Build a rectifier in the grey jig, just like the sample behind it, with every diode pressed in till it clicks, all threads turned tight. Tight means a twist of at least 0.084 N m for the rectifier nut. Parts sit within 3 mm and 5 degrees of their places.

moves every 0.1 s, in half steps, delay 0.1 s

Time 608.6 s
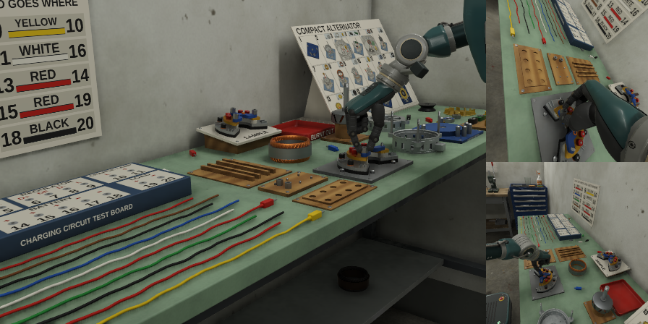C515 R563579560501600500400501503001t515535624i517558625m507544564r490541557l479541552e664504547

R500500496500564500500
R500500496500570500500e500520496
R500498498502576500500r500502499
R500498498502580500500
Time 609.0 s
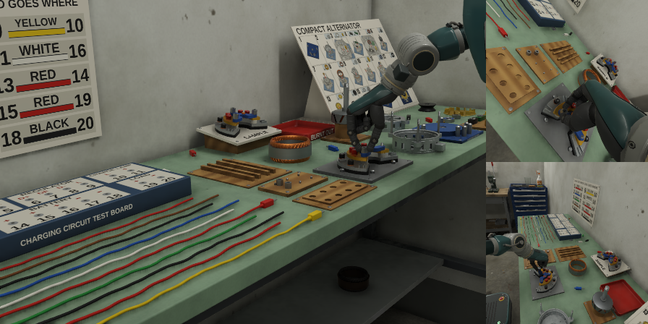C515 R564579560500600500413501549001t514536624i517558625m507545563r490541557l478541551e664507546

R500498498502592500500
R500500498500608500500
R500498498502606500500e423564512
R500498498502594498500
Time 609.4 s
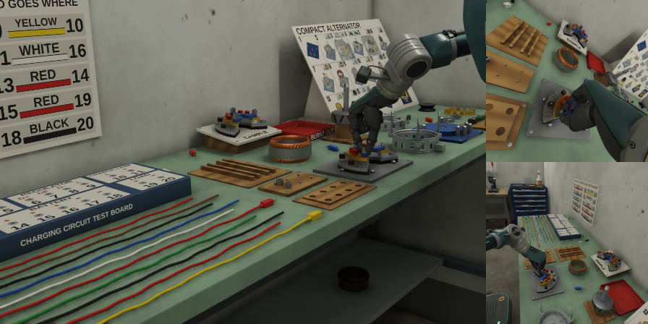C515 R564579560499600500465500594001t515535624i517558625m507545563r490543556l478542551e652519549

R500498498502564498500t504511497
R500498498500532498500t503510497i500491497
R502498498500508498500t501505499i500496499
R500498498500496498500t499500500i501500500
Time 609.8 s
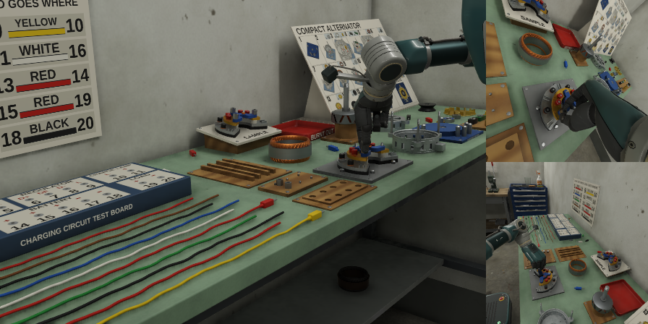C515 R563579560500600500503500600002t516535624i516558625m507545563r490543556l478542551e645524549

R500498496500480500500t499499500i501501500
R500498496500462500500t499499500i500502500
R502498498498432500500t500498500i500502500
R500496498498402500500t500497500i500503500
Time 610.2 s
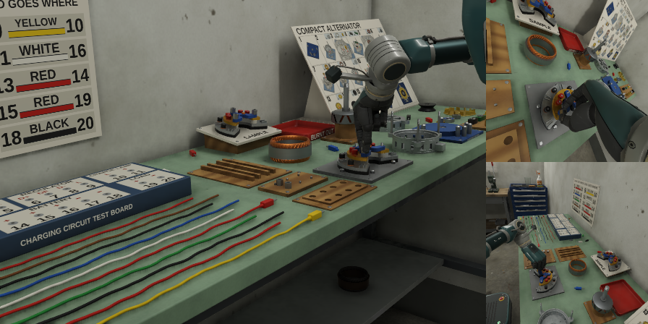C515 R563579560500600500489500599005t515533624i517560626m507545563r490543556l478542551e648522549

R502496496500394500500
R500496496500400502500e554432491
R500498496498408502500i499501500m500499504r500499504l500500502
R498496498498420502500m500499506l500499503
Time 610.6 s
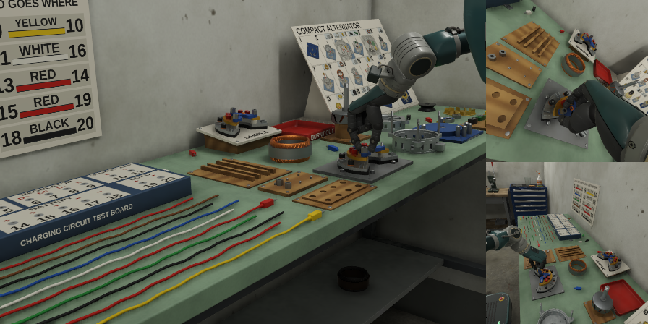C515 R564578560501600500421501562009t515530624i517563626m507545563r490543556l478542551e663506547

R500498498498430502500t500499500m500500506r500498507l501498506
R500498500500434502500m500500503
R500498500500434502500m499500502r500501503l500500503
R500498498500434500500m499500502r500500502l500500502
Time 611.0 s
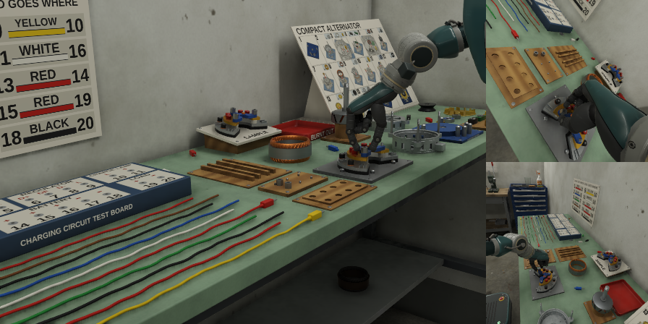C515 R564578560501600500402501520009t515530624i516564626m507544569r490541563l479540556e665504547

R498498496500434500500r500500502l500500502
R498498496500434502500m500500502r500499502
R498498494498422502500m500500502
R500500494500404500500m500500502
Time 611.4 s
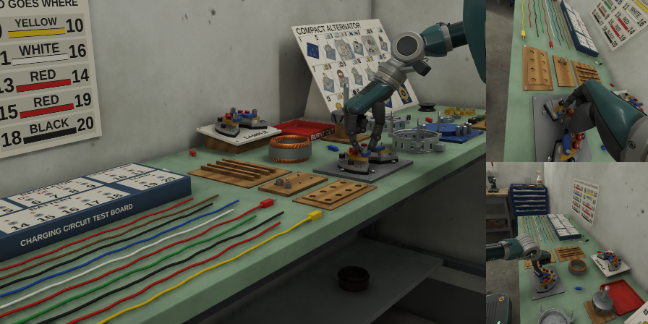C515 R563578560500600500406500466009t515530624i516564626m506544571r490541565l479540559e659508549

R500498496500390500500m500500502
R500500496500384500500m500500502l500499501e407532523
R500500496500386500500
R500500496500398498500
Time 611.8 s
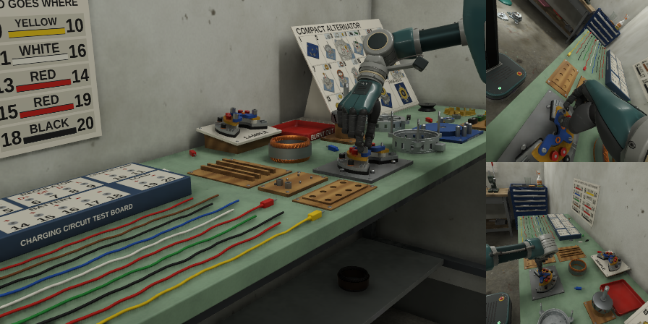C515 R563578560499600500458500409009t515530624i516564626m506544574r490541566l478539559e641514554

R502500496500424498500t500505500i500495500e431500512
R502500498500458498500
R504500498502484498500t500505500i500494500
R502502496t500505500i500494500
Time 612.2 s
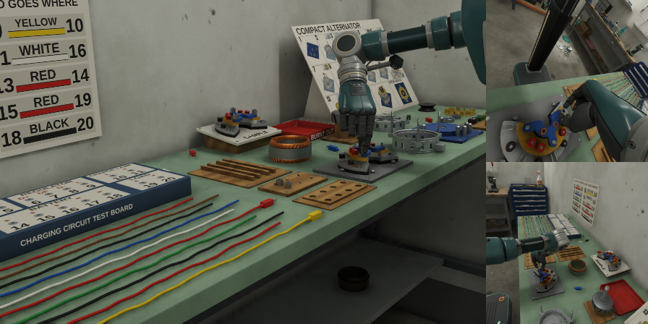C515 R563578560500600500502500400004t515533624i516560626m506544574r490541566l478539560e632514555

Rt500501500i500498500
Rt501505498i501495498m500500499l501501499
R500500498500500500500t502510497i502491496m500500497r500500497l501500497
Rt502512496i502488496l501500497
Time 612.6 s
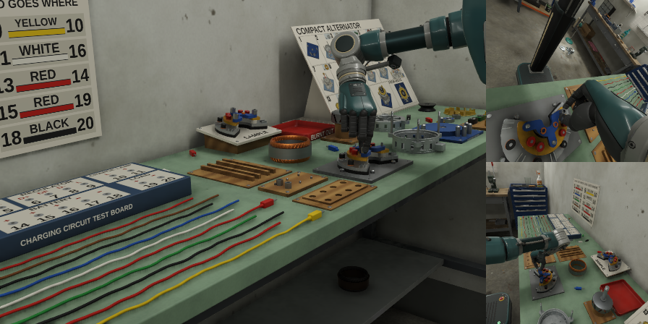C515 R563579560500600500504500400002t515534624i516558626m506544573r490541565l479539559e631514555

Ri502489496m500500497r500500497l501500497
R502498498500510500500t501512496i502488496m500500497r500500497l501500497
R502498498500534500500m500500497
R502500498502566500500m500500497r500500497l500500498
